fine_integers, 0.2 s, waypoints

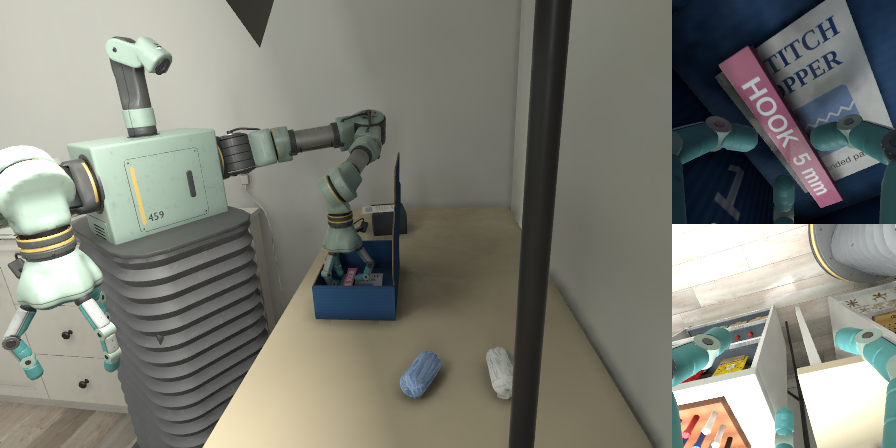R 402 -291 950, -1 0 -100, 20 98 0, 95, tips 0 -56 146, 48 27 146, -48 28 147. L 349 280 805, 0 0 -100, 82 57 0, 46, tips 0 31 132, 27 -16 132, -27 -16 132. Base. Camera 1016 -377 1273, -68 66 -32, 71 70 -9
40175,-29063,95003,-3201,-31203,34,9510,0,-5603,14627,4766,2719,14641,-4817,2806,14691,34942,28009,80527,-14627,-27793,26,4602,0,3129,13230,2667,-1556,13216,-2663,-1560,13222,0,0,0

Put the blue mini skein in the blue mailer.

40165,-29061,95012,-3203,-31207,34,9541,0,-5597,14630,4794,2747,14641,-4835,2808,14694,34941,27996,84009,-14627,-27791,30,4626,0,3139,13207,2641,-1623,13209,-2638,-1628,13216,4,-2,-1
